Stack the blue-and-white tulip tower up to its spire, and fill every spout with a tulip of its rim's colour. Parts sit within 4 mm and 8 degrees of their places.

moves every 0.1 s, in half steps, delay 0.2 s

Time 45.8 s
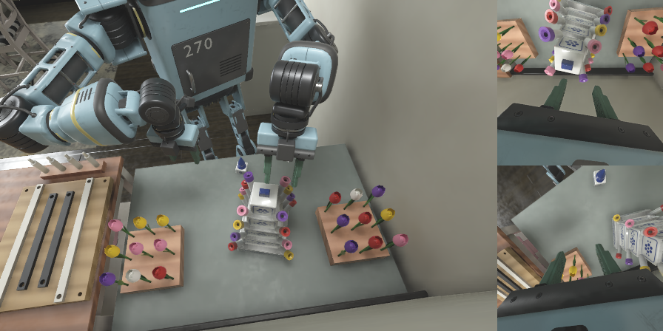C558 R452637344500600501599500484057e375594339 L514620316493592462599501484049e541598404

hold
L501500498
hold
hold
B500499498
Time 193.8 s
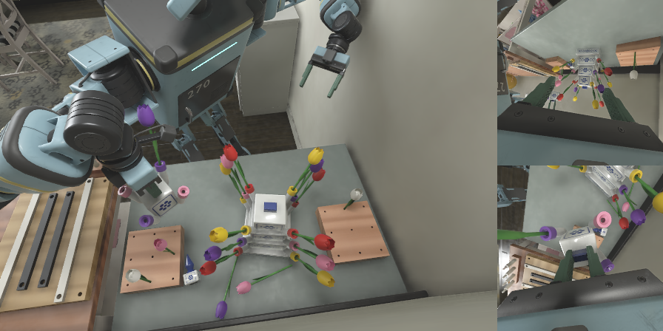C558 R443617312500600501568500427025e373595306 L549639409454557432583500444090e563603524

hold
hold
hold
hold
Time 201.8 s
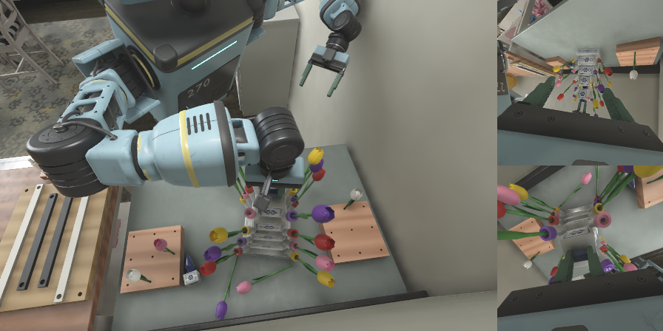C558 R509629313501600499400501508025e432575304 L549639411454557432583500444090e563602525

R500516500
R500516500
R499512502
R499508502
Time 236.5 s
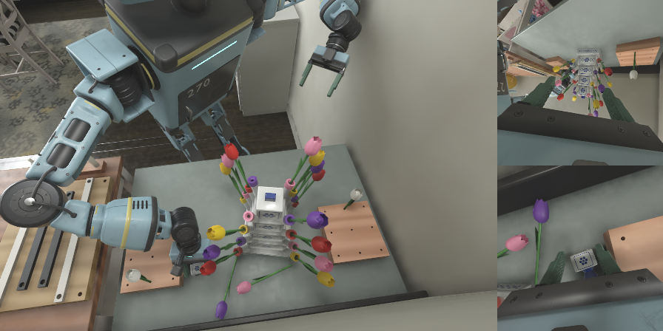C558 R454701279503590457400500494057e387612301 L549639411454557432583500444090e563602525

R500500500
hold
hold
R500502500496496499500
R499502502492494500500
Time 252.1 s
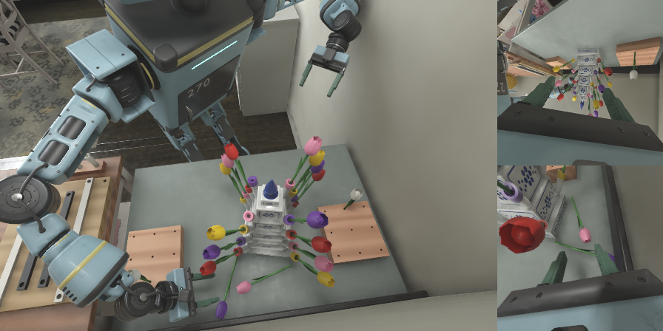C558 R471687269570569519527499404052e383610302 L549639411454557432583500444090e563602525

hold
Re505494497
Re507486496
Re512482493
Re510484495
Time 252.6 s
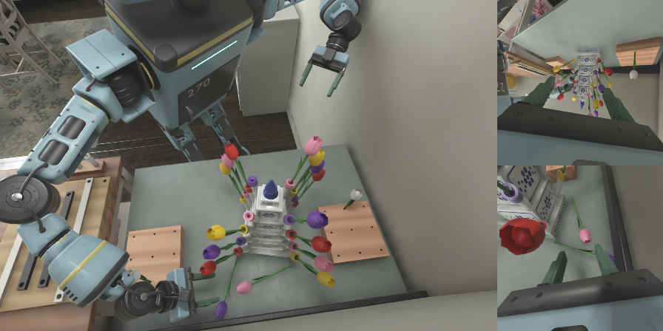C558 R471687269570569519527498404052e384608302 L549639411454557432583500444090e563602525

Re512482495
R498500499e514484494
Re514486494
hold
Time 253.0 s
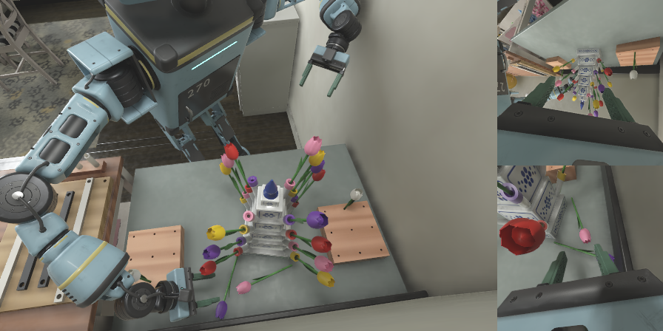C558 R471687269570569519527499404052e386604301 L549639411454557432583500444090e562602525

hold
hold
R506506502
R514512502
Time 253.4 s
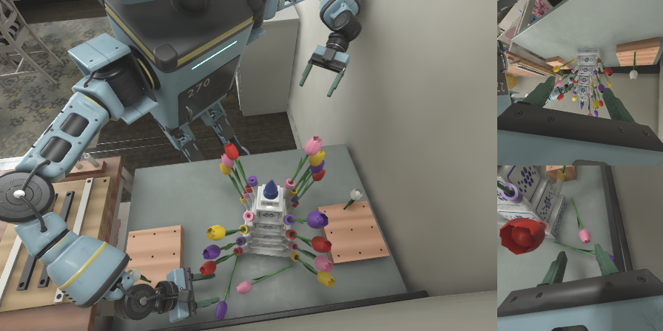C558 R471687269570569519527499404052e387603300 L549639411454557432583500444090e563602525

R524522503502500499500e520522496
R535528502e526534495
R539534503e530536497
R541534504501500498500
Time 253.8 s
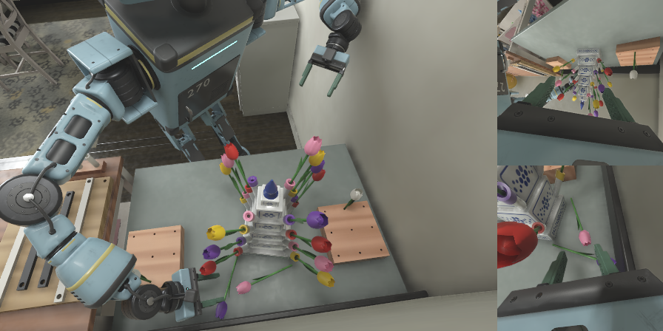C558 R476691269570568520527500404052e391608300 L549639411454557432583500444090e563602525

R540536506
R541536504501500498500
R539534503
R536532505
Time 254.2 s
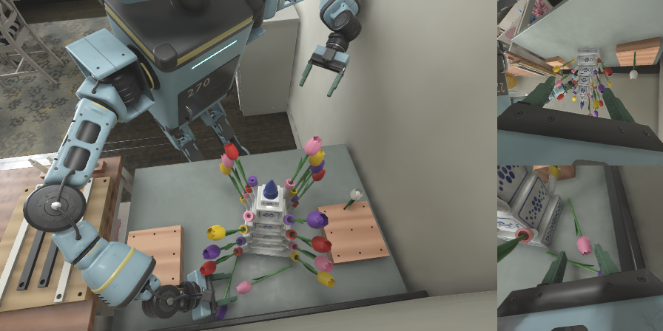C558 R485699270571567520527500404052e400615299 L549639411454557432583500444090e563602525

R530528505500500500500
R524526505
R519526506
R519522506
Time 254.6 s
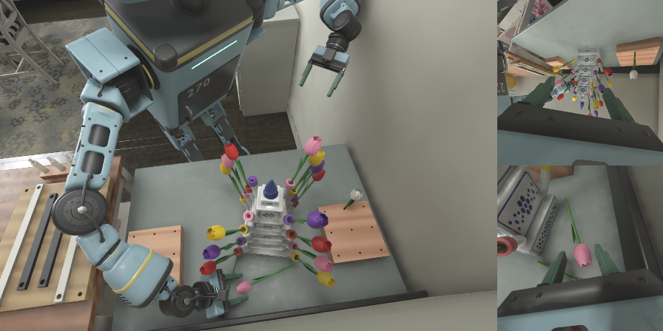C558 R491705271571567521528500404052e407620299 L549639411454557432583500444090e563602525

R514516502
R508510502
R504504501
hold
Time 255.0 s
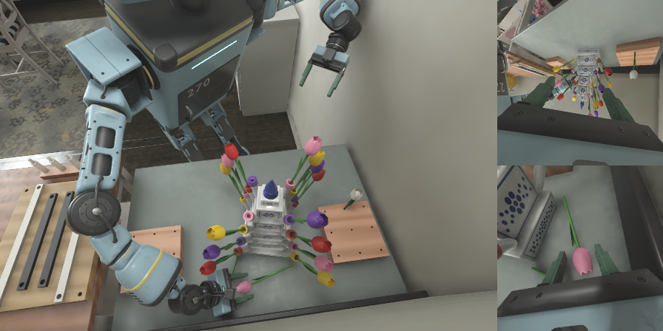C558 R494709272571567521527500404052e410623300 L549639411454557432583500444090e563602525

hold
R500500500500500500473
hold
hold
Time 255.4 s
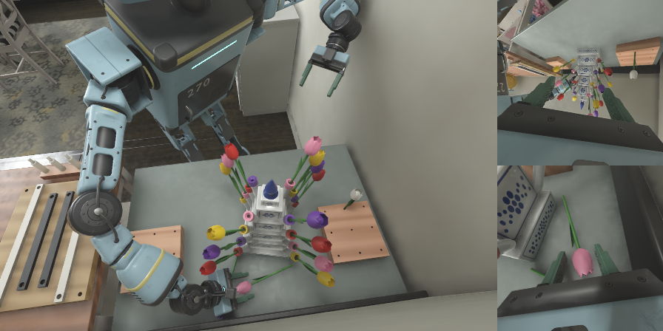C558 R495709272571567520527500404047e411624300 L549639411454557432583500444090e563602525

hold
hold
hold
hold
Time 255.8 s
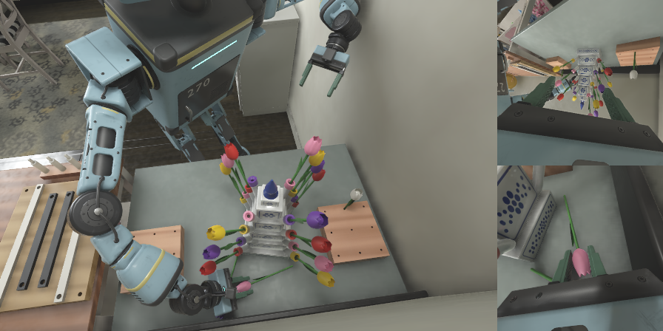C558 R495709272571567520527500404027e411624300 L549639411454557432583500444090e563602525

R497496497
R491490495
R485482493498498501500
R482478490
R478474489498498501500
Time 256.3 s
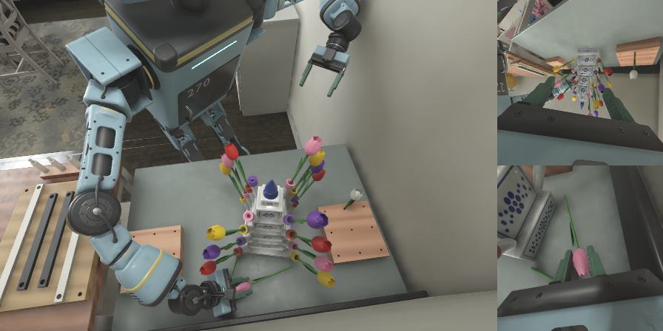C558 R493708271571567520528500404027e409622300 L549639411454557432583500444090e563602525

R476472491498498501500
R473468492496498501500
R469468491495500503500e470464495
R467468492496500501500
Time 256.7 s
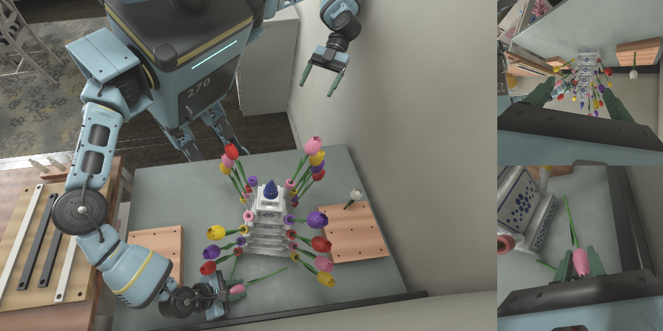C558 R489702269570568520529498404027e403617299 L549639411454557432583500444090e563602525

R464468493496500501500
R462468495494500500500
R459466496494502498500
R456464495494502498500
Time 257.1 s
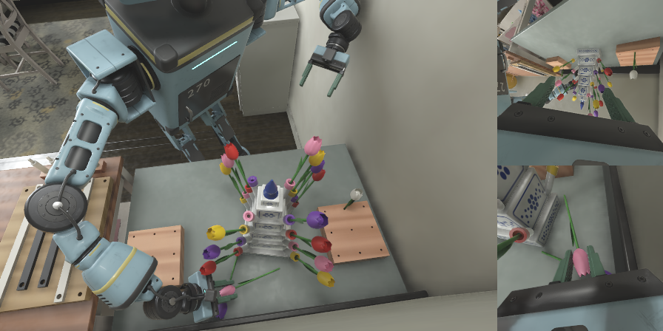C558 R481695268570570517529494404027e395610299 L549639411454557432583500444090e563603525

R452460494493502496500
R448456493493504496500e428488524
R442452491491506495500e422494529
R442446485490508497500
